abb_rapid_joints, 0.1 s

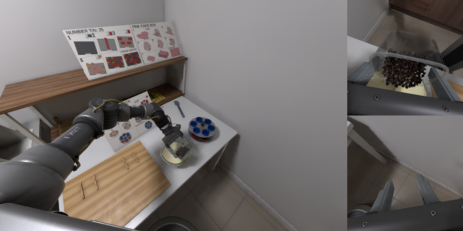R joints 81 107 -103 94 -35 8 80, 354 -720 994, 56 0 -83, 0 -100 0, 46. L joints 77 16 -107 68 -46 41 27, 503 24 908, -41 -63 -65, -84 54 0, 97. Torso joints 824. Base. Head 9 43. Camera 132 12 1525, 72 11 -68, 15 -99 0
T_ROB_R: MoveAbsJ [81.4,106.6,-102.7,94.3,-35.2,7.9,80.3], vmax, fine, tool0;
T_ROB_R: g_MoveTo 46.0;
T_ROB_L: MoveAbsJ [76.5,15.8,-107.0,67.5,-46.2,41.4,26.7], vmax, fine, tool0;
T_ROB_L: g_MoveTo 97.2;
Set_torso [823.5];
Set_base [0.0,0.0,0.0];
Set_head [8.9,43.1];

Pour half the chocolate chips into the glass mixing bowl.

T_ROB_L: g_MoveTo 87.2;
Set_base [0.3,0.0,0.0];
